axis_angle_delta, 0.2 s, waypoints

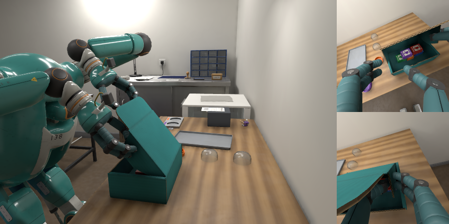R 533 -241 136, 71 11 -69, -3 -98 -18, 0, tips 0 -8 145, 12 6 146, -12 8 146. L 445 -61 206, 70 -5 -72, -32 -92 -24, 46, tips 0 32 146, 12 -31 147, -12 -31 147. Base. Camera 772 -741 363, -26 93 -24, 96 26 -2

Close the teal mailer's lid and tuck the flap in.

right position: 0.0 0.0 -0.2; rotation: -0.20 0.92 0.34 0.4; thumb: 0.0 1.1 -0.6; index: 0.0 -0.8 -0.3; middle: 0.0 -1.1 -0.6
left position: -0.7 -0.4 1.1; rotation: 0.68 0.04 -0.73 8.9; gripper: 4.7; thumb: 0.0 0.0 0.0; index: 0.0 -0.1 0.0; middle: 0.0 0.0 0.0
base: 0.0 0.0 0.0
